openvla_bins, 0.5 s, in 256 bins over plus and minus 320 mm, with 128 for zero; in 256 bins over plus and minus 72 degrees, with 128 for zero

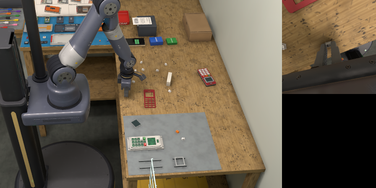R -75 -4 2003, -5 72 69, -6 69 -72, 12. Base. Camera 1410, 4 -72 -70

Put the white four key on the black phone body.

133 130 102 129 126 126 21 128 128 128
